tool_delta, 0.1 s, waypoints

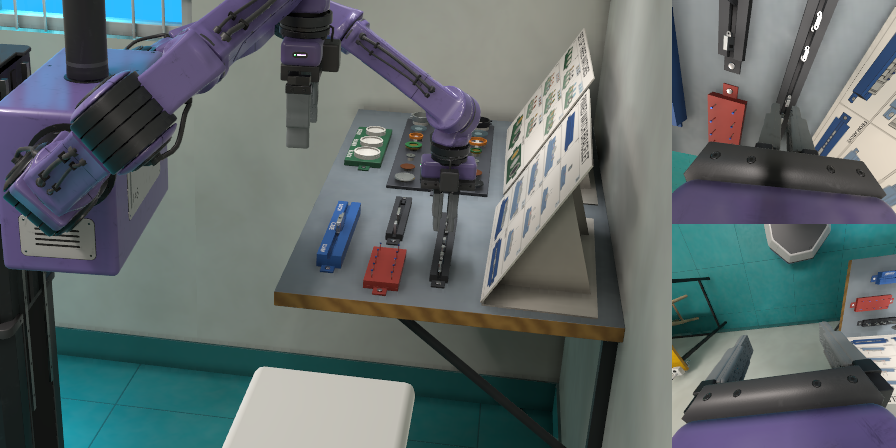R -28 476 1396, 0 100 0, 8 0 100, 94. L 222 804 1843, -1 100 0, 100 1 -4, 14. Base. Camera 868, 1 40 91, 100 -3 0

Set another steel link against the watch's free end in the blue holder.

R501499500 L498503516499500514500 B500500499
